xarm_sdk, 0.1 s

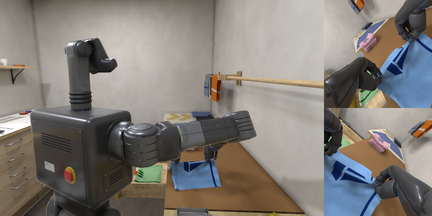R 626 -222 900, 10 6 -99, 85 51 11, 0, tips 18 44 122, 21 58 125, 4 58 125, -13 53 122, -28 55 110. L 530 -72 901, 11 3 -99, -97 -23 -12, 0, tips 17 -44 122, 21 -59 125, 4 -57 125, -12 -53 122, -27 -55 109. Base. Camera -384 -526 1390, 85 50 -18, 51 -86 -1
right.set_servo_cartesian([626.5, -222.0, 899.7, 173.6, 0.0, 121.2])
right.set_gripper_position(0)
right.move_thumb(17.5, 44.3, 121.5)
right.move_index(21.4, 58.3, 125.5)
right.move_middle(4.0, 58.0, 124.6)
right.move_ring(-12.6, 53.3, 121.6)
right.move_little(-27.7, 55.2, 109.6)
left.set_servo_cartesian([529.9, -72.2, 900.6, -173.2, 0.1, -76.8])
left.set_gripper_position(0)
left.move_thumb(16.7, -44.2, 121.9)
left.move_index(21.1, -58.7, 125.3)
left.move_middle(4.0, -57.4, 124.7)
left.move_ring(-12.1, -52.8, 122.0)
left.move_little(-27.1, -55.0, 109.1)
base.move(0.0, 0.0, 0.0)

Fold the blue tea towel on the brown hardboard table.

right.set_servo_cartesian([625.2, -220.9, 919.3, 171.8, -0.2, 120.7])
right.move_thumb(17.2, 54.7, 117.2)
right.move_index(20.7, 48.0, 122.0)
right.move_middle(4.3, 53.7, 122.8)
right.move_ring(-12.6, 53.1, 121.6)
right.move_little(-27.6, 56.0, 109.6)
left.set_servo_cartesian([530.4, -70.1, 921.5, -171.2, 0.2, -77.3])
left.move_thumb(17.4, -56.1, 116.8)
left.move_index(20.4, -47.8, 121.2)
left.move_middle(4.2, -52.8, 122.6)
left.move_ring(-12.1, -52.7, 122.0)
left.move_little(-27.2, -54.9, 109.1)
base.move(0.0, -0.1, 0.0)
